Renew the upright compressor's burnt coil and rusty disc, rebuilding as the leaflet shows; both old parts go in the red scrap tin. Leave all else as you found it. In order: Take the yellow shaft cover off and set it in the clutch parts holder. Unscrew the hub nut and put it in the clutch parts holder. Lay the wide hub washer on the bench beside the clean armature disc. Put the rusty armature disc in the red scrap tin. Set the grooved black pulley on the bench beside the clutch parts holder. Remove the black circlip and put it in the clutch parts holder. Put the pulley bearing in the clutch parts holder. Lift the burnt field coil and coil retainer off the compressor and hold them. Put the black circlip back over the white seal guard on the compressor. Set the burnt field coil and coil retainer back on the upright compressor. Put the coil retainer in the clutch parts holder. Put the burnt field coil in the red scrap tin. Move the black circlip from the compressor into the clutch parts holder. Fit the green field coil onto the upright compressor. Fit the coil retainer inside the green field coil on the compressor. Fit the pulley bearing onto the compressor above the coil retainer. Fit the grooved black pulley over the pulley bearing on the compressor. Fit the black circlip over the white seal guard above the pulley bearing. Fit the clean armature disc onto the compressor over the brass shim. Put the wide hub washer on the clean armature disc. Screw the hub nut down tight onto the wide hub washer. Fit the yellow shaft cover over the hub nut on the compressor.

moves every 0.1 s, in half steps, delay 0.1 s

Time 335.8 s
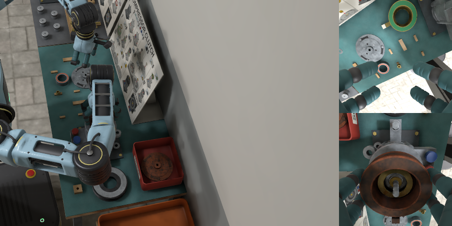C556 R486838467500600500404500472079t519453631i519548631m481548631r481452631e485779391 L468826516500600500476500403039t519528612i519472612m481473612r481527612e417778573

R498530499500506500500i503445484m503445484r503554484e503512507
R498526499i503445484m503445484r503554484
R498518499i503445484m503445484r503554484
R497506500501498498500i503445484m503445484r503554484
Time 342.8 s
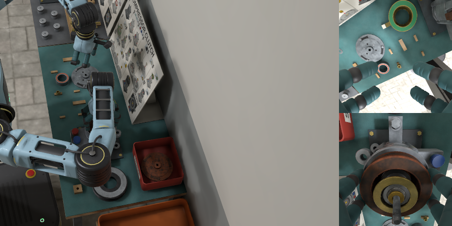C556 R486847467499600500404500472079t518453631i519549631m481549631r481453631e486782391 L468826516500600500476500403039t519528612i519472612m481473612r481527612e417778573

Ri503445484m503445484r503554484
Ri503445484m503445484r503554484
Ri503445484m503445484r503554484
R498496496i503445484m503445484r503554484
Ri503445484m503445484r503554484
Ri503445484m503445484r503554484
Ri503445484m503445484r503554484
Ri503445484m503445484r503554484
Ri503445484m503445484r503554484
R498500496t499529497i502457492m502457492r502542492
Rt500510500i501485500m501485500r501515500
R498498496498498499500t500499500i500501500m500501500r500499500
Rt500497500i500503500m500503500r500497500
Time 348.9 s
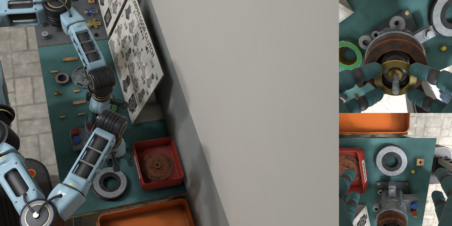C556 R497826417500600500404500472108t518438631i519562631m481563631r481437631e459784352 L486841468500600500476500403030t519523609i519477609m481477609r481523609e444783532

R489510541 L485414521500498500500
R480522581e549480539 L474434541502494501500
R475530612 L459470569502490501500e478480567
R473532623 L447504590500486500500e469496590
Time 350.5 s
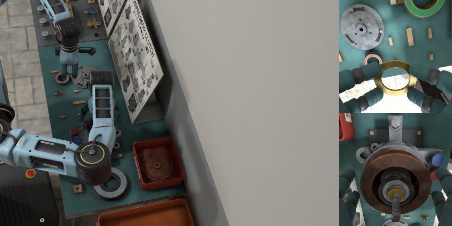C556 R486846468500600500404500472108t518438631i519562631m481563631r481437631e486781392 L453849522501600499507499400030t519523609i519477609m481477609r481523609e405787582

L436558602502484501500
L437558600502484501500
L437558600502484501500
L440558597502484501500
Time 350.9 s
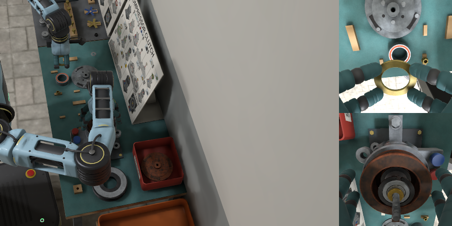C556 R486846468500600500404500472108t518438631i519562631m481563631r481437631e486781392 L442860540500600499517499401030t519523609i519477609m481477609r481523609e383791587

L447562587503484500500
L455570571503488500500
L470578547502492501500
L483580525502496501500
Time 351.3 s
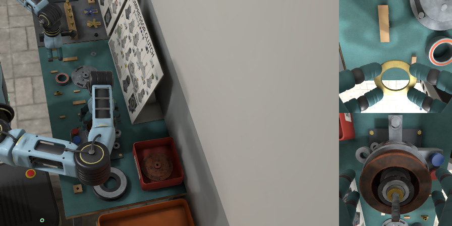C556 R486846468500600500404500472108t518438631i519562631m481563631r481437631e486781392 L432871556500600499526499403030t519523609i519477609m481477609r481523609e366792586

L493574507
L497560500
L497536498
hold
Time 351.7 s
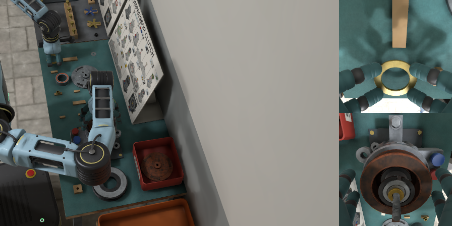C556 R486846468500600500404500472108t518438631i519562631m481563631r481437631e486781392 L430885559499600500528500404030t519523609i519477609m481477609r481523609e368795586

hold
L500500497
hold
hold
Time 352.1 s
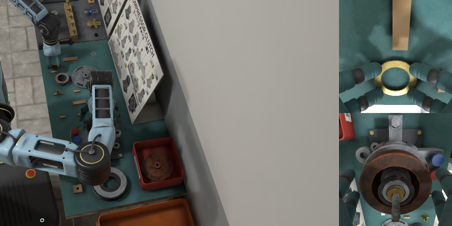C556 R486846468500600500404500472108t518438631i519562631m481563631r481437631e486781392 L430887559500600500528500404030t519523609i519477609m481477609r481523609e368796586

hold
L501498498
R499500494
L502498497
hold
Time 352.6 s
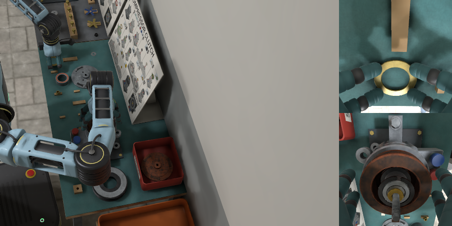C556 R486846468500600500404500472108t518438631i519562631m481563631r481437631e486781392 L430887559500600500528500404030t519523609i519477609m481477609r481523609e369796586

L500498497
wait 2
R497500498t500510500i500490500m500490500r500510500 Li500508496m500509496r500492496
R497502498t500512500i500488500m500489500r500511500 Lt500498500i500504499m500504499r500497499
Rt500511500i500489500m500489500r500511500 Lt500503502i500497502m500498502r500503502
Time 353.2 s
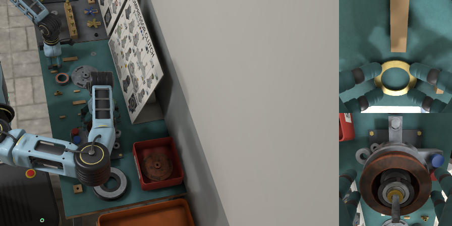C556 R486846467500600500404500472099t518443632i519558632m481558632r481442632e486781391 L430887559500600500528500404030t519523609i519477609m481477609r481523609e369796587

Rt500511499i500489499m500490499r500510499 Lt500505503i500495503m500495503r500505503
Rt500507500i500489500m500490500r500510500 Lt500506503i500494503m500494503r500506503
Rt500498500i500501500m500489500r500499500 Lt500505503i500494503m500494503r500506503
Rt500513500i500480500m500481500r500519500 Lt500504503i500495503m500494503r500505503
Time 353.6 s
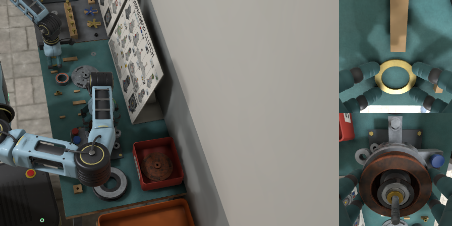C556 R486847467500600500404500472083t518450631i519550631m481549631r481450631e486782392 L431886559500600500528500404038t518527611i519473611m481474611r481527611e369796587

Rt500529498i500459494m500461495r500541495 Lt500504502i500495502
Rt500541493i500444485m500446486r500558485 Lt500503502i500496502
Ri500445484m500446485 L498506499
Rm500445485
Ri500444484 L498506499500498500500
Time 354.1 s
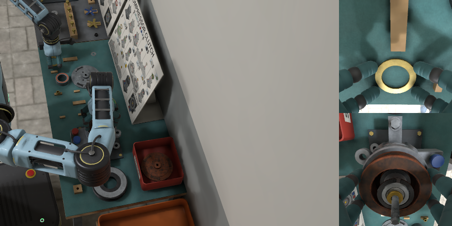C556 R486847467500600500404500472079t519452631i519548631m481548631r481452632e486782392 L431886559500600500528500404041t519528613i519472613m481472613r481528613e369795586

hold
L498502499500500500500t500503501
L497478498
R498498499 L500450493m500497501
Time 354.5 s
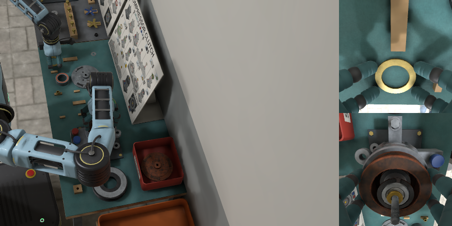C556 R486847467500600500404500472079t519452631i519548631m481548631r481452632e486782392 L431886559500600500528500404042t519529613i519471613m481471613r481529613e368795586

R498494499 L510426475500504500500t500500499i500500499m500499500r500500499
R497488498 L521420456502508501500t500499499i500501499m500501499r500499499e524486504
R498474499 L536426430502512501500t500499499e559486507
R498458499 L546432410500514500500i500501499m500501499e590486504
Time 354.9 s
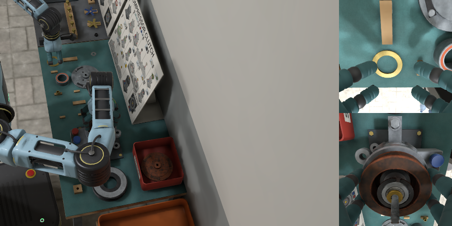C556 R486846467500600500404500472079t519452631i519548631m481548631r481452632e486781391 L434873553500600500524500403041t519529613i519471613m481471613r481529613e370793587

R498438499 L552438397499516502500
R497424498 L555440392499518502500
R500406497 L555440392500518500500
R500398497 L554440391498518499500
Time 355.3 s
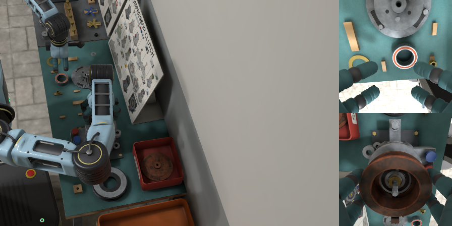C556 R486836467500600500404500472079t519452631i519548631m481548631r481452632e485778391 L443863537500600500516501401040t519528613i519472612m481472613r481529613e385791587

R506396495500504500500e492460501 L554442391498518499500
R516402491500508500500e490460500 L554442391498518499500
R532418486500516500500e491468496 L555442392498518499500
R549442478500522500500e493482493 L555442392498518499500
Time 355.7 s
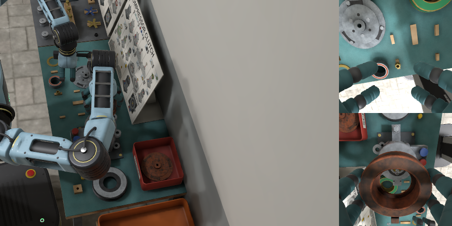C556 R488819467500600500403500475079t519452631i519548631m481548631r481452632e484772391 L453853518500600501505501400040t519528613i519472612m481472613r481529613e406788581

R569474470500530500500e495496487 L555440392498518499500
R584504463500536500500 L555440392498518499500
R593532460501540498500 L555440392498518499500
R596552460501542498500 L554442394498518499500
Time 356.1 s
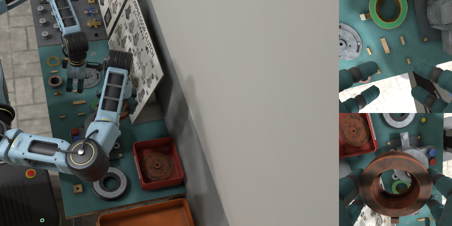C556 R500816462499600500400499493079t519452631i519548631m481548631r481452632e483770388 L464842500500600501494501400040t519528613i519472612m481472613r481529613e425783568

R596566460500542497500 L554442394498518499500
R593574460500542497500 L553444396498516499500
R592578462500540497500 L551462402498516499500
R591580461500540497500 L547486411500514497500
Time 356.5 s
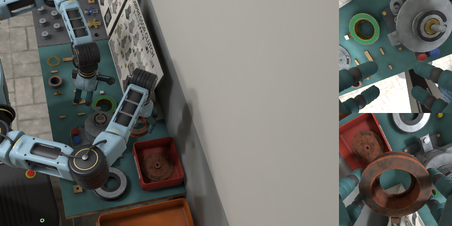C556 R518828455499600500402499519079t519452631i519548631m481548631r481452632e483775386 L474833481499600501483500401040t519528613i519472612m481472613r481529613e437779550

R584582463500538497500 L535522432500512497500
R576584468500536497500 L525550454498508496500
R563588476500528497500 L512564479
R550592481500522497500 L503562495
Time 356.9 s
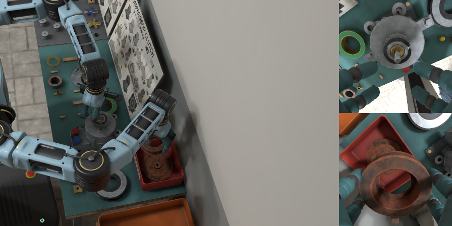C556 R533843448499600500409499540079t519452631i519548631m481548631r481452632e485782389 L481837469499600501477500403040t519528613i519472612m481472613r481529613e443780536

R531596487500514497500 L499542502
R517598493500510497500
R505594496
R500586500 L496500502500500500500
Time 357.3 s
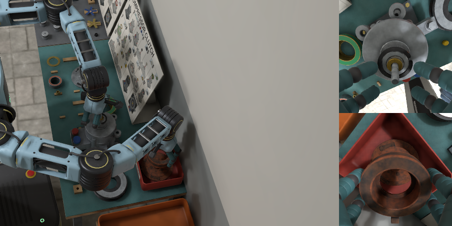C556 R540861446499600500413499548079t519452631i519548631m481548631r481452632e487789393 L481844468500600500476500403040t519528613i519472612m481472613r481529613e444784535

R496572502e502530518
R495558504e502522518
R496538502
R496520502 L496498502
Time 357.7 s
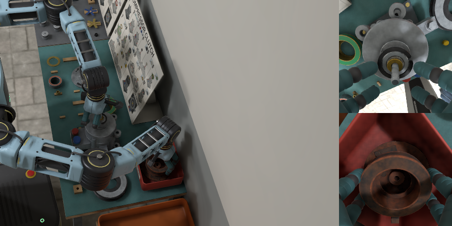C556 R540875446499600500413499549079t519452631i519548631m481548631r481452632e487795395 L481844468500600500476500403040t519528613i519472612m481472613r481529613e444784535

hold
R494498501
Ri501444484m501445485r501555485
Ri501444484m501445485r501555485
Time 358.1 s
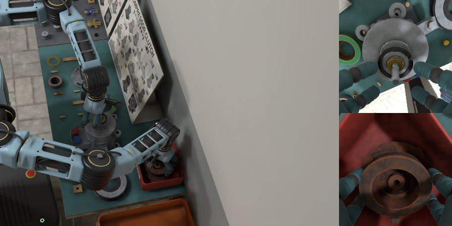C556 R540877446499600500413500549079t519452631i519548631m481548631r481452632e487796396 L481844469500600500476500403040t519528613i519472612m481472613r481529613e444784535

Ri501444484m501445485r501555485
Ri501444484m501445485r501555485
Ri501444484m501445485r501555485
R496492502i501444484m501445485r501555485 L496498502
R495492504i501444484m501445485r501555485 L493498503
Ri501444484m501445485r501555485
R496492502i501444484m501445485r501555485
Ri501444484m501445485r501555485
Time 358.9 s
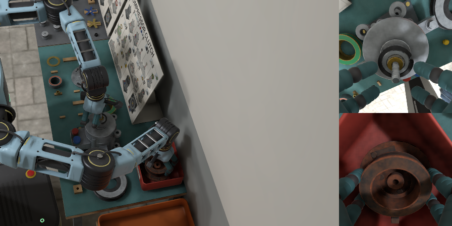C556 R540877447500600500413500549079t519452631i519548631m481548631r481452632e487796396 L481844469500600500476500403040t519528613i519472612m481472613r481529613e444784536

Ri501444484m501445485r501555485 L496498502
Ri501444484m501445485r501555485
R496498502t499522499i501467497m501468497r501532497 Lt500498499i500503499m500503499r500497499
Rt500502500i500497500m500497500r500503500 L496500502t500492497i500512495m500512495r500488495
Rt500498500i500502500m500502500r500498500 Lt500498499i500504499m500504499r500496499
R496494499t500496500i500503500m500503500r500496500 Lt500491495i500513493m500513493r500487493
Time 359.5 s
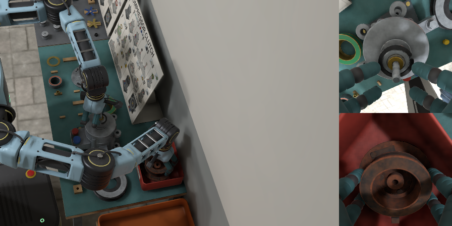C556 R540877447500600500413500549082t519451630i519550631m481549631r481451631e487797396 L481844469500600500476500403031t519524611i519478610m481477611r481523611e443784536

R496486499t500490500i500508500m500508500r500491500 L497502500t500503500i500495501m500496500r500504500
R496472499t500481499i500522497m500522497r500477496 L497510500t500503500
R497456500t500470490i500531489m500531489r500468488 L499512502m500492502
R497442500i500525489r500475489 L499510502i500496501
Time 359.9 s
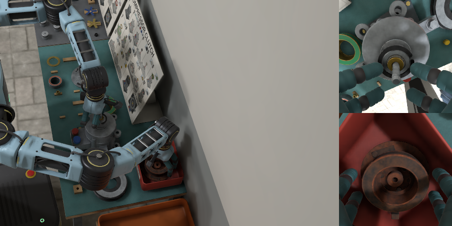C556 R539874447500600500413500549110t519436630i519563631m481563631r481437631e487796396 L481845469500600500476500403032t519525610i519477610m481477609r481523610e444785536

R496434499m500515492r500486492
R494430498500496500500i500513492m500506496r500485491 Li500499500
R485434494500490500500r500487491 Li500499500
R472446488500484500500i500503498r500496497
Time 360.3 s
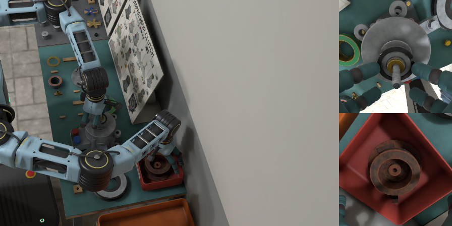C556 R539862446500600500412500547111t519418621i519583621m481582621r481417621e486790392 L481845469500600500476500403035t519526610i519475610m481474610r481525610e444785536

R455460481500476500500 Li500499500
R441472473500468500500r500499500 Lt500501501
R428482467499462502500r500499500
R421488462499460502500r500501500
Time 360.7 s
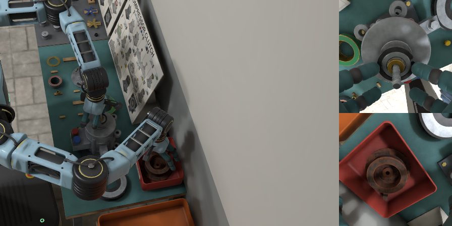C556 R531856443501600501406501534111t519418621i519583620m481583621r481417620e484787385 L481845469500600500476500403035t519526610i519474610m481474610r481526610e444785536

R417494462499458502500r500501500 Li500499501
R417500462499456502500
R417506462499456502500
R417512462499456502500e461498448
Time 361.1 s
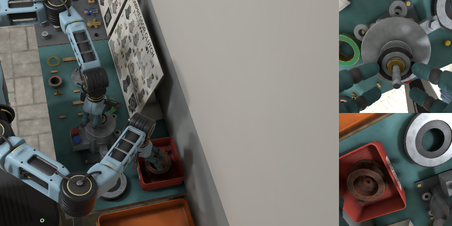C556 R518855435501600500400501509111t519418621i519583620m481583621r481418621e478787372 L481845469500600500476500403036t519526610i519474610m481474610r481526610e444785536

R420520464499458502500e463504452
R428530467499462504500e465510459 Lt500501501i500499500
R437544471499468504500e471514468
R450556477500474503500
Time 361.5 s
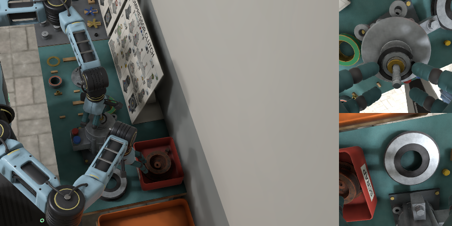C556 R505859429501600500401501484111t519418621i519583620m481583621r481418621e471788363 L481845469500600500476500403036t519526610i519474611m481474610r481526610e444785536

R463568484499480502500
R475578490500486500500
R485570494
R490544498500496500500
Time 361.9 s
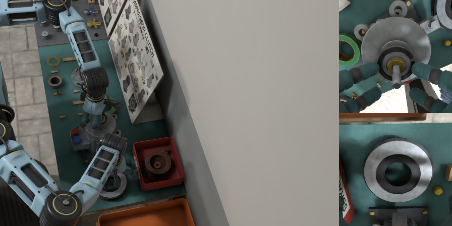C556 R499872426500600500404500473111t519418621i519583620m481583621r481418621e469791360 L481845469500600500477500403036t519526610i519474610m481474610r481526610e444785536

hold
hold
hold
hold
hold
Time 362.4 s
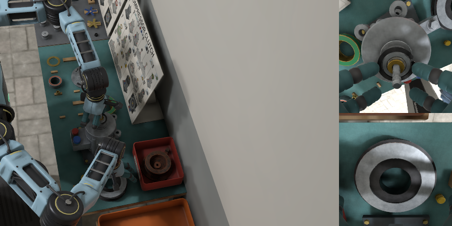C556 R498876426500600500404500472111t519418621i519583620m481583621r481418621e469792361 L481845469500600500476500403036t519526610i519474610m481474610r481526610e444785536

Li500499500
R500500500
Li500500499
Lt500501501
R499498502
Li500499500
hold
Lt500497499m500504499r500497499
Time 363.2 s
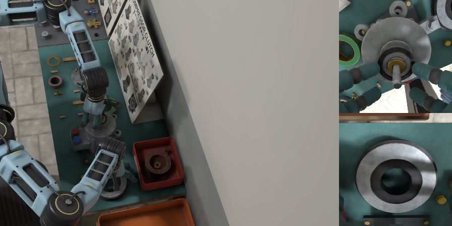C556 R498876426500600500404500472111t519418621i519583620m481583621r481418621e469792361 L481845469500600500477500403036t519526610i519475610m481474610r481526610e444785536

Li500499500
Lt500496499i500501500r500497499
Li500501500m500505500r500494500
L496500502t500496500r500495500
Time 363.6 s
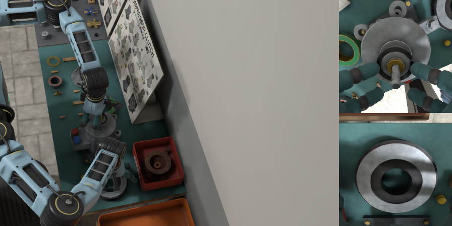C556 R498876425500600500404500472111t519418621i519583620m481583621r481418621e469792361 L481845469500600500476500403034t519524610i519474610m481478609r481522609e444785536

Lt500494500m500504500
Lt500499499m500501499r500499499
Lt500497498i500505498m500504498r500496498
Lt500495496i500509496m500506496r500493496
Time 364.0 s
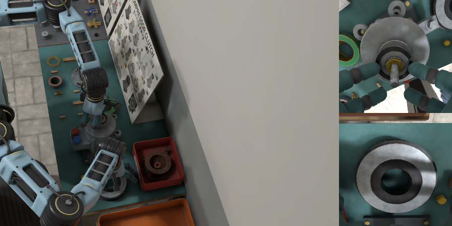C556 R498876425500600500404500472111t519418621i519583620m481583621r481418621e469792361 L481845468500600500476500403032t519522610i519475610m481482609r481519609e444785536

Lt500494496i500510495m500507495r500492495
Li500509496m500505497r500495496
Lt500492496m500504498r500497498
Lm500502500
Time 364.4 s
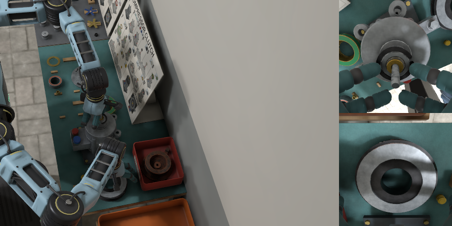C556 R498876426500600500404500472111t519418621i519583620m481583621r481418621e469792361 L481845469500600500476500403031t519523609i519476609m481489604r481511604e444785536

L498498503
L498492503
L498470503
L498442503
L495418504
